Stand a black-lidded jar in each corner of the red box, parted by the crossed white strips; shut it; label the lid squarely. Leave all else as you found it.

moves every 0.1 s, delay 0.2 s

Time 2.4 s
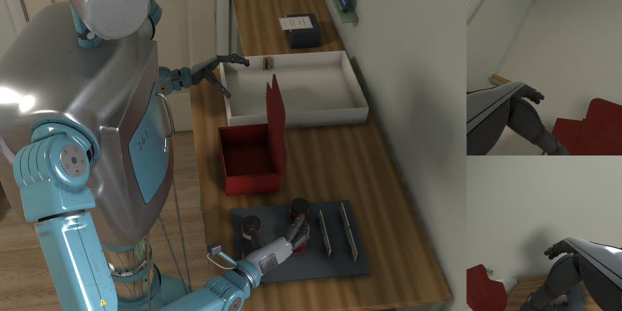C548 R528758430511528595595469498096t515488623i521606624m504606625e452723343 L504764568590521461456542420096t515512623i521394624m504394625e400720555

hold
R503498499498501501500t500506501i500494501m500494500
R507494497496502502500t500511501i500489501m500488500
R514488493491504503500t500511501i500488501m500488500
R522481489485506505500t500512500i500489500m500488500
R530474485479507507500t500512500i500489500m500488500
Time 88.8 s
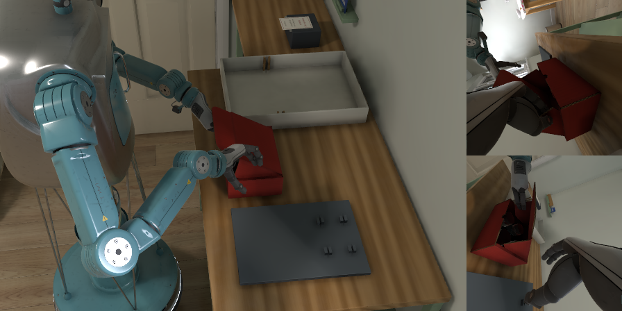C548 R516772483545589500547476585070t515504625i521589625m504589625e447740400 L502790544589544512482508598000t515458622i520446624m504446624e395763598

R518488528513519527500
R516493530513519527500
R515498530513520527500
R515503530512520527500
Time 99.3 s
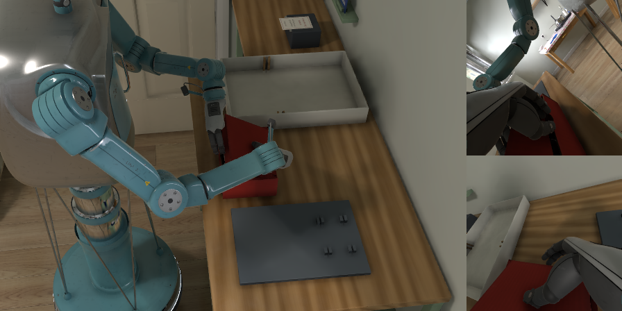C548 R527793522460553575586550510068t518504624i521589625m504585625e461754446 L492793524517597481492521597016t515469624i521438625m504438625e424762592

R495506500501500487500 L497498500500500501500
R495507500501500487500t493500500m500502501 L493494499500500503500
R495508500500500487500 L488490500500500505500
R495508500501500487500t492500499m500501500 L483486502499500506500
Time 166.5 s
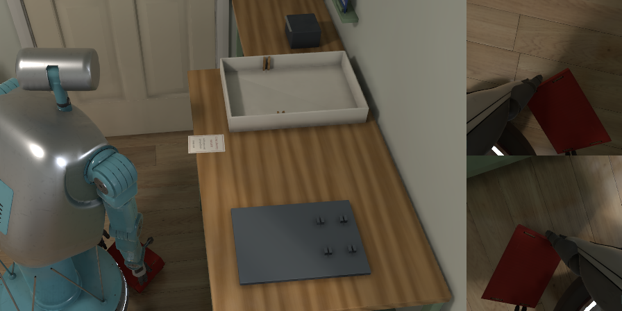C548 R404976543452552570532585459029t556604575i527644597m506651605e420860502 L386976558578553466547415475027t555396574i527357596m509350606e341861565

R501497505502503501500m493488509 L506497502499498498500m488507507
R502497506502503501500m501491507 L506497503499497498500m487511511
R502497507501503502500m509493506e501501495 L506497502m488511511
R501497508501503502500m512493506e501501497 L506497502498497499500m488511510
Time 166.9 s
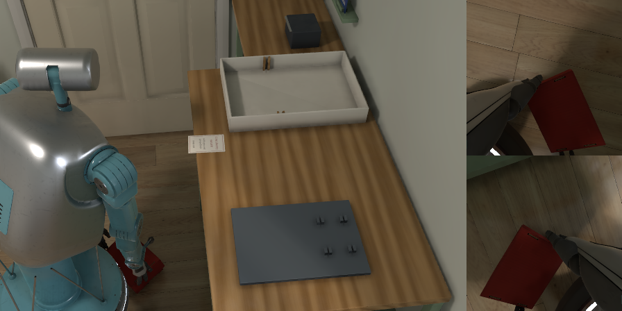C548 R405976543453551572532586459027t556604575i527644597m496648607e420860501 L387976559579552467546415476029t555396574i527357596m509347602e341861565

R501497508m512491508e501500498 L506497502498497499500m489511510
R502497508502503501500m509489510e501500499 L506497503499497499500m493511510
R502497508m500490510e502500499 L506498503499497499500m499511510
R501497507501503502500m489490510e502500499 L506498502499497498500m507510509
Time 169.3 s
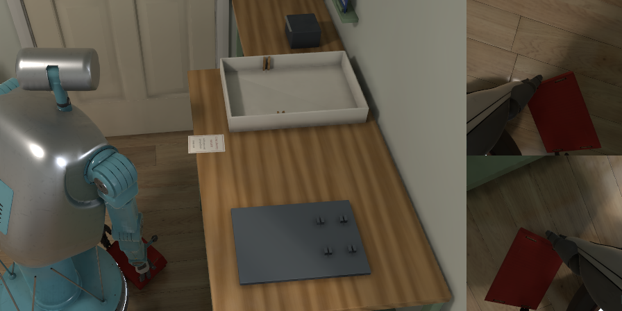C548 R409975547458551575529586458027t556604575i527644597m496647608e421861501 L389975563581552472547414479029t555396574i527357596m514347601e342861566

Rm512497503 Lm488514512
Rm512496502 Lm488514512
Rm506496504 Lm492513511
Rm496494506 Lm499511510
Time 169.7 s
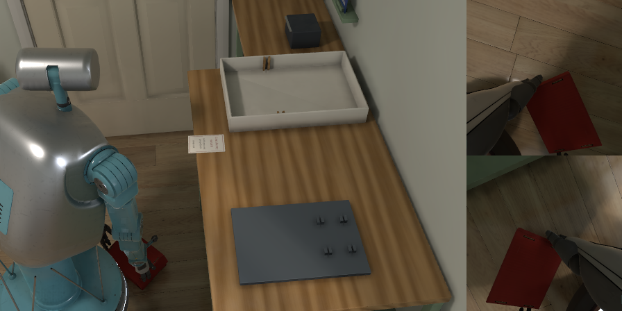C548 R409975547458551575529586457028t556604575i527644597m510650605e421860501 L389975563581551472547414479028t555396574i527357596m500350604e341861566

Rm487491509 Lm507509509
Rm487489511 Lm512509508
Rm488487512 L503498498499500499500m512509508
R497498501502499501500m488487511 L502498498499501499500m510509508
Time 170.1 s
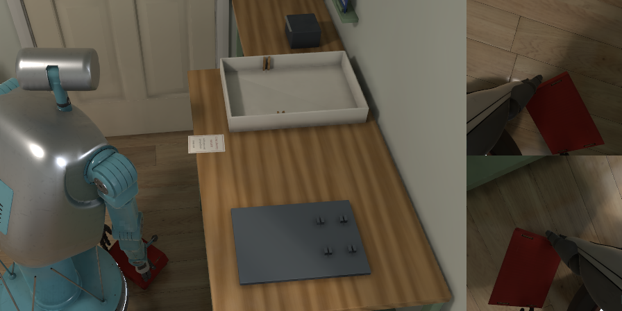C548 R409975547458552575529586457029t556604575i527644597m509651604e421860502 L389975563581551472547414479027t555396574i527357596m502351606e341861566

R497498499502496501500m488487510 L501498498500503499500m502509508e493501504
R497498497501494501500m491490507e505502487 L499498497500506500500m491508508e490501505
R498498496501493500500m498494505 L497498497501508500500m487506506
R498498495500492499500m507498502 L495498497501508500500m487505504
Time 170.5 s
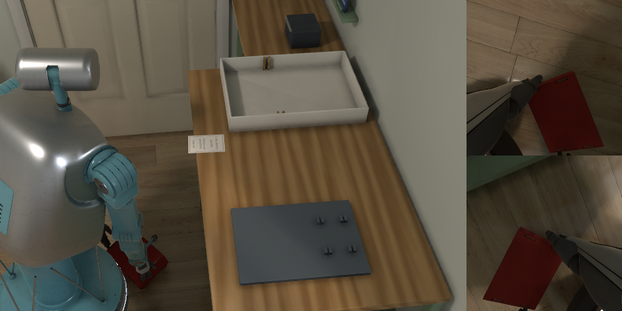C548 R409975546455551573531586459026t556604575i527644597m497646609e422861500 L389975563580552470546415476027t555396574i527357596m514351606e340861567

R499497495500492499500m512503498e505502484 L494498498501508500500m488503501e484501502
R500497495500493499500m513506494e506503482 L494498499501507500500m489500498e483502503
R501499494500495499500m510507492 L494499499501505500500m494497496
R501499497500496499500m500503497 L497499500501504500500m504496497
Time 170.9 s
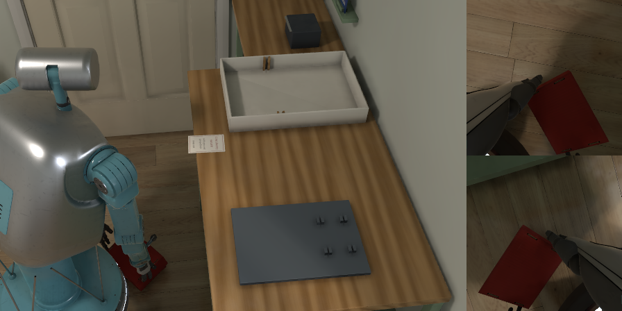C548 R408974544448552568537585463026t556604575i527644597m505646609e424861494 L386975562576553462544415469025t555396574i527357596m499354609e335861568

Rm495500501 Lm508497499
Rm494498502 Lm508499500
Rm497498502
hold
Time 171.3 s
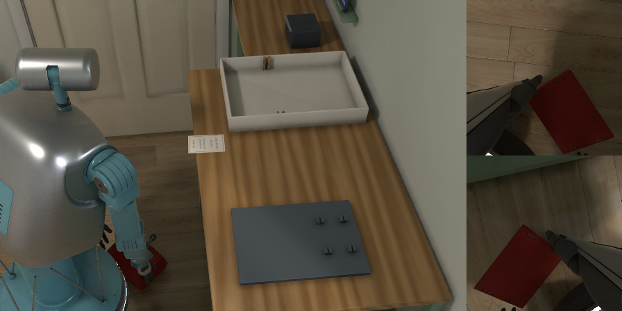C548 R408974543445553565540585465029t556604575i527644597m507651605e424861493 L385975561574553459542416467027t555396574i527357596m501350605e334861568

Lm501500500
Lm500496496
hold
hold
hold
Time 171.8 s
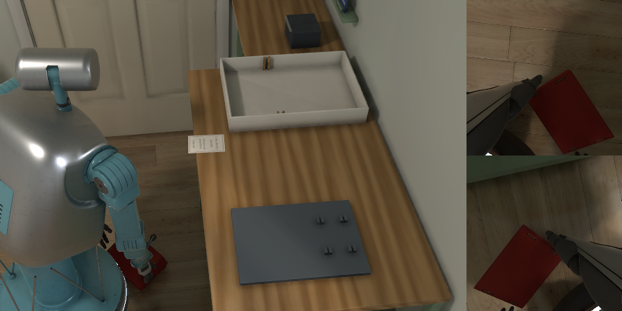C548 R408974543446553565540585465028t556604575i527644597m505649606e424861493 L385975562574553459542416467029t555396574i527357596m504347602e334861568

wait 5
Rm500504496
hold
hold
hold
hold
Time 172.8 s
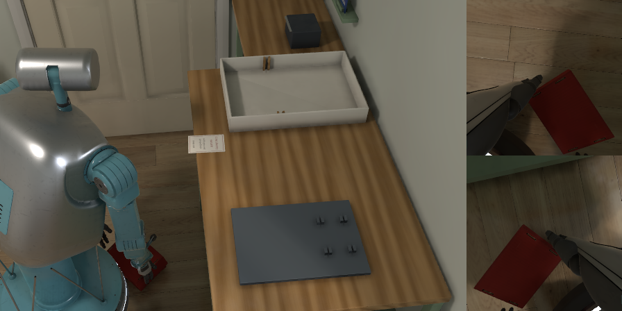C548 R408974543446553565540585465030t556604575i527644597m505653602e424861493 L385975562574553459542416467029t555396574i527357596m504346602e334861568

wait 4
B502501498
B509506491
B516512484
B517513483
B509507491
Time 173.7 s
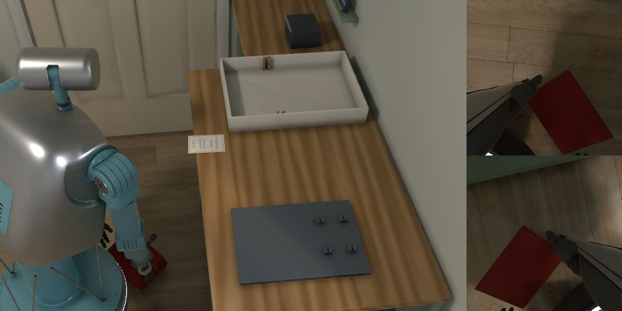C548 R409974544447552566539585464030t556604575i527644597m505653602e425861495 L387975564573553458542416466029t555396574i527357596m504346602e336861573

hold
hold
hold
hold
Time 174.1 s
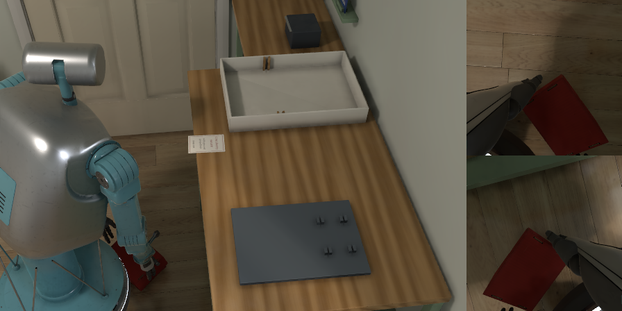C548 R411974547448553568538585463030t556604575i527644597m505653602e425861497 L388975567572553456541416465029t555396574i527357596m504346602e337861576

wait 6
R499500499 L500500499
R498501498 L499501497
R496502496 L498501494499500500500
R494502495499500501500 L497502492
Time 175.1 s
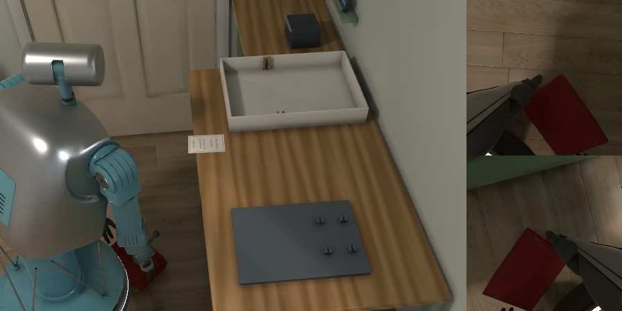C548 R410974547448553567538585463030t556604575i527644597m505653602e425861497 L388975567572553456541416465029t555396574i527357596m504346602e337861576

R492503493 L497502490498500501500
R492503493499500501500 L497502490
R493502496 L498502491
R494501498500500501500 L499502492499500500500
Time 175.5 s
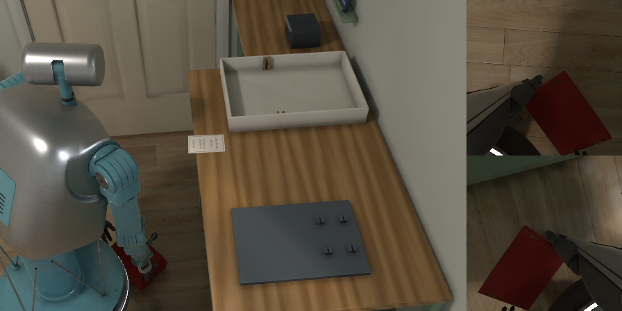C548 R408975544448553567537585462030t556604575i527644597m505653602e423861498 L387975563572553455542415467029t555396574i527357596m504346602e339861574

R495501500 L502501494
R496501502 L503500496
R497500503 L503500497499501499500
R497499503501500501500e500499506 L503500497e507499499
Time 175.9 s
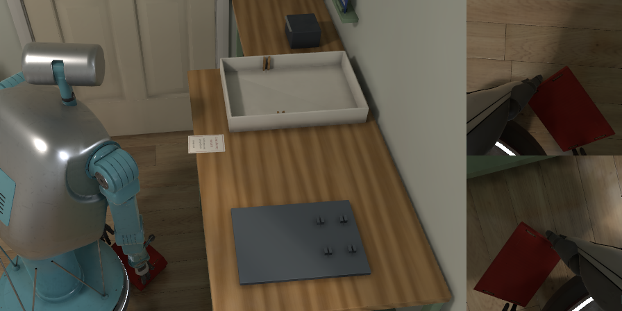C548 R405976544447553567537585462030t556604575i527644597m505653602e422861499 L387976560572553454542415467029t555396574i527357596m504346602e341861573

R497500502e500499507 L503500497e509499499
R498500503e499499508 L503500497e508499498
R498500502e499499505 Le505499498
Rm499499501e499499503 L501500499i500501501m500501502
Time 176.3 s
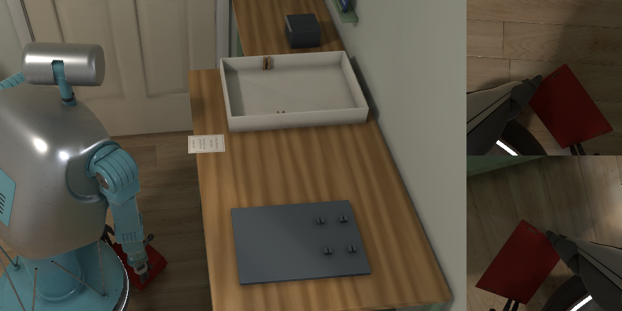C548 R404976545447552567536586463030t556604575i527644597m505654602e422861501 L388976559572552453541415468030t555396574i527357596m504346601e343861573

R499499501 L501499499i500500501m500502502
Li500501502m500501502
Li500501501m500502502
Li500501501
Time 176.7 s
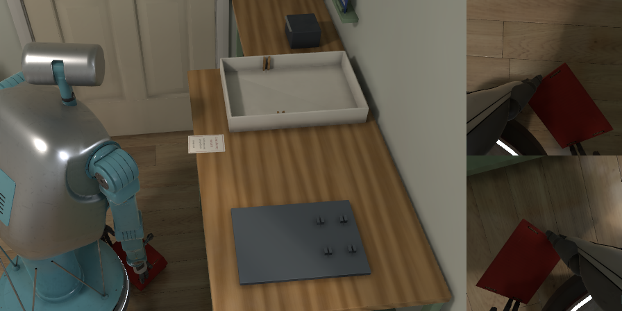C548 R404976545447552567536585463030t556604575i527644597m504654601e422861502 L389976559572552454541415467030t555396574i527356596m504345600e344861572

Lm500501501
R499499500500500501500m500498503 Lm500503503
R500499501 L501499500
R501499502499500501500m499497503 L503499501498500500500
R502498503499500502500m499497503 L504498502m500503504e497500507
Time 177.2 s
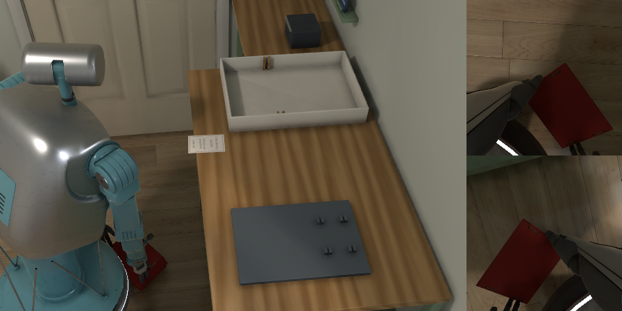C548 R404976545447552567536586463031t556604575i527644596m505655601e422861502 L389976559572552454541415468030t555396574i527356597m504345600e344861572

R502497504499500503500e509501494 L505496502497500501500m500504504e494501510
R503496505498500503500e511501492 L505496503497500501500i501501501e492501512
R503496505497500503500m500496504 L505496503497499502500m501505505e493501511
R503496505i500499501 L506496503497500502500e495500509
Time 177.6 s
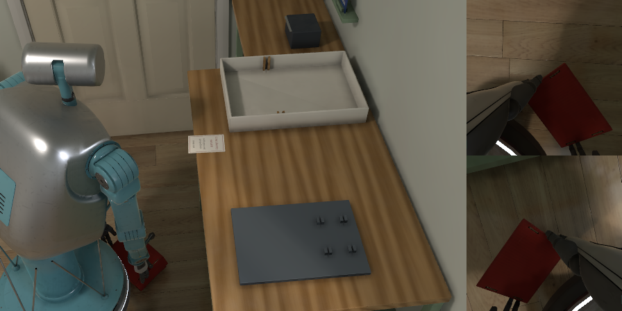C548 R405975546445552566533586460031t556604575i527644596m504655600e425861501 L390975560571552452542414471030t555396574i527356596m504346600e343861575

R503496505498500502500m500496505 L506495504497500502500m500505505e496500508
R503496505498500503500 L506495504497500501500m500505506e497500508
R504496505498500503500m500495506 L505496504497500501500m500504505e499500507
R504496506498500503500m500495506 L505496504496500502500
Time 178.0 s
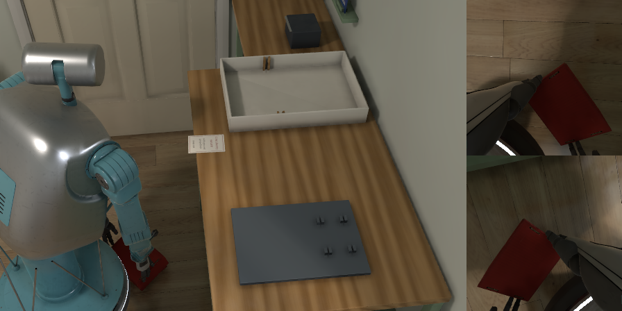C548 R406974548443553563531585457031t556604575i527643597m504655600e427861500 L391974562569552450545415474029t555396574i527357597m504346601e342861579

R503496506498500503500 L506496504497500502500m500505506
R503497506498500503500m500495505 L506496504497500501500i500499500
R502497504 L504497503498500501500m501505506
R501498504m501495505 L503498502
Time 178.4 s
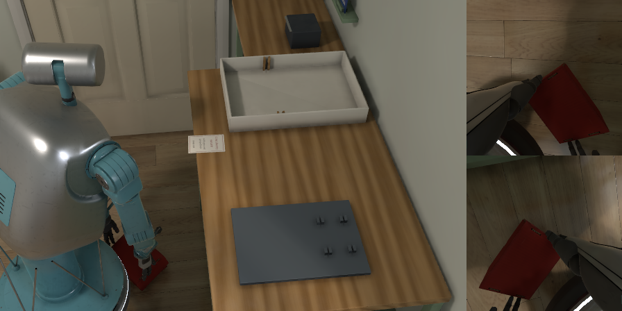C548 R408973549442553561528584454030t556604575i527643597m504654601e430861501 L392973563567552448548415477029t555396574i527357597m504346601e342861581

R500498503500500501500 L503498501i499500500
L502499500499500499500m502504504
Rm502496504 L502499500
hold
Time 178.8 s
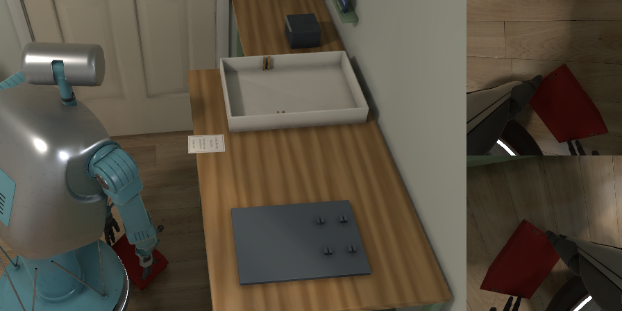C548 R408973550441554560527584452029t556604575i527643597m503653602e430861501 L393972563567553447549416478029t555396574i527356597m503347602e343861582

hold
R500499500502501500500m502496505 L501499501500499499500m502504504
R501499499 L500499501501499498500
R503500497502501499500m502496504 L498499502502498498500
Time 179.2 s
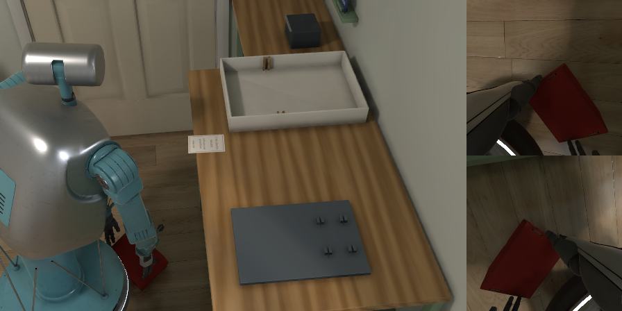C548 R408973550441553561527584453029t556604575i527643597m504653603e430861501 L393973564567553448550416479029t555396574i526356597m504347603e343861582

R504500496502502498500m502497503 L496500502502498498500
R503501494502502497500m502499502 L494501501503498497500
R501503492503502497500 L493503499504498496500m502502502
R498504492504501496500m499502498 L493504496504499496500m501501501
